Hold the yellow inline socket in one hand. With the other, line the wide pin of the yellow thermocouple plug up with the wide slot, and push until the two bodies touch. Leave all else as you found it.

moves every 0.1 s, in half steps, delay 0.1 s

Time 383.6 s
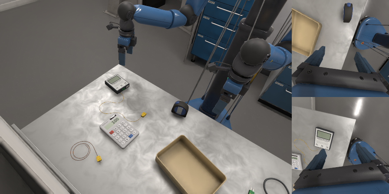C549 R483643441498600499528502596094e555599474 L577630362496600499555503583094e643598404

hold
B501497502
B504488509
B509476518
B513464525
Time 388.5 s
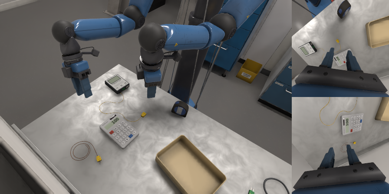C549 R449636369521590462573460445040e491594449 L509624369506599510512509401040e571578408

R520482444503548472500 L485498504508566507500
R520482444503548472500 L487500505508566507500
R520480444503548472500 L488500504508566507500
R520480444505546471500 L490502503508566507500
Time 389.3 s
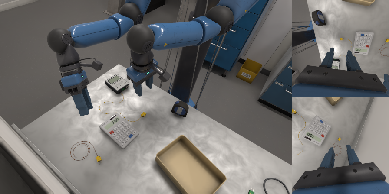C549 R458628343529582450495450414040e489586437 L504625370510598515421517441040e565571406

R517486451507542467500 L494502502509564508500
R516486452507542467500 L494504502509564508500
R515488455508542465500 L495504504510566510500
R513494462509542463500 L497504502510566510500
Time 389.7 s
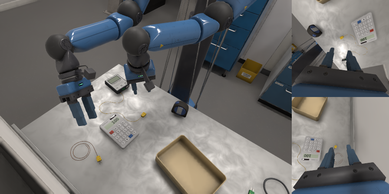C549 R461625332533577445455462419040e487582431 L503626371512598517402514489040e563568405

R513498467509542463500 L497504502512564509500
R511500471510540464500 L497504502512562509500
R508502481508534468500 L498506501510556510500
R504506489506528472500 L500504500509548508500
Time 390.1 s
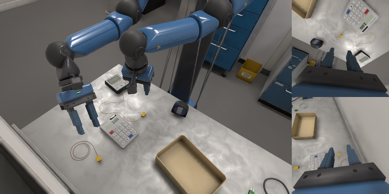C549 R464625325536571440424485437040e487578427 L502627371514597519408506538040e561564404

R502506496506520478500 L501502502507536505500
R500504497503514485500 L501502502504524505500
R500502500502508493500 L500502500502512503500
L500500500501504502500
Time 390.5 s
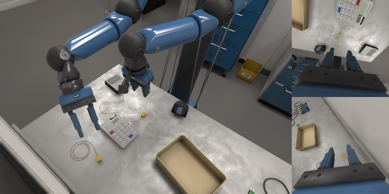C549 R464626324538568437415500448040e486578427 L502628372515597520420500559040e560563404

R500500500500500500500
hold
R500498500
hold
hold
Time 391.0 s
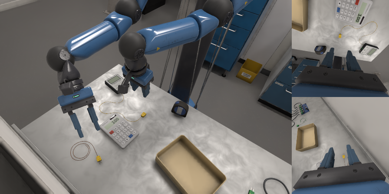C549 R464626324538568437414500449040e486578427 L502628371515597520420500560040e560563403

R501502502 L500502500
R501512502e500512500 L500512500e500512500
R500526500e500526500 L500524500e500528500
R500536500e500538500 L501536502e500538500
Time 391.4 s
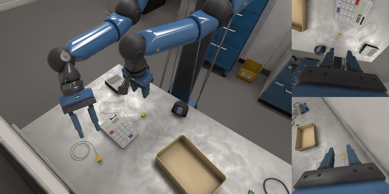C549 R464628324538568437414500448040e486579427 L502630372515597520420500560040e560563403

R500544500e499538498 L500546500e499538498
R500550500e499536498 L500550500e499536498
R500544500e499536498 L500542500e499536498
R500534500e500538500 L500534500e500538500
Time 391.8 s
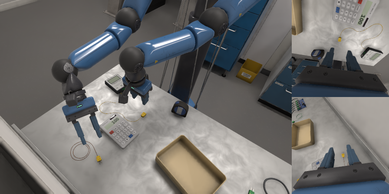C549 R464639324538568437414500448040e486587427 L502640372515597520420500560040e560572403

R501532502e500540500 L500534500e500540500
R501536502e500540500 L501538502e500540500
R500538500e500538500 L500538500e500538500
R500538500e499538498 L500538500e500538500
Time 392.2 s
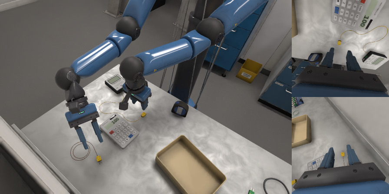C549 R464647324538568437414500448040e486596427 L502649372515597520420500560040e560580403

R500536500e500538500 L500536500e500538500
R500536500e500538500 L500536500e500538500
R501538502e500540500 L500538500e500540500
R501538502e500540500 L501538502e500540500
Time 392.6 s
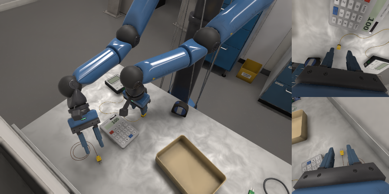C549 R464656324538568437414500448040e486604427 L502657371515597520420500560040e560589403

R500534500e500538500 L501534502e500540500
R500522500e500538500 L500522500e501540502
R500508500e500524500 L500510500e500524500
hold
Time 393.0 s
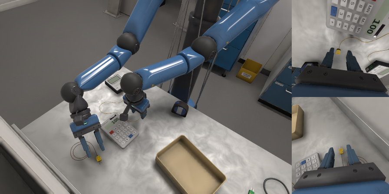C549 R464662324538568437414500448040e486613427 L502664371515597520420500560040e560598403

hold
hold
hold
R502502499
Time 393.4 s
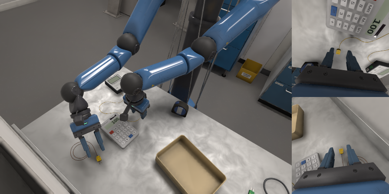C549 R464662324538568437414500448040e486614427 L502664372515597520420500560040e560599403

R502506499 L503504500
R502508499 L504508502500502500500
R502510499 L504510502
R503510498500498500500 L506510501
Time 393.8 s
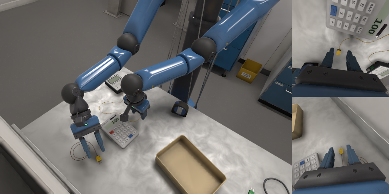C549 R464663323538568437414500448040e486614427 L502665372515597520420500561040e560599404

R503510498 L506510501
R503510498 L504508499500502500500
R502510499 L503508500
R502510499 L504508502
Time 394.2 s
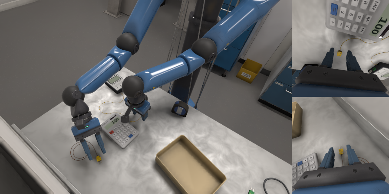C549 R465666323538568438415500448040e486612425 L503667372515597520421500561040e561600404

R502510499 L504510502499502498500
R503508498 L505510503
R502506499 L505508506
R502506499 L505508506
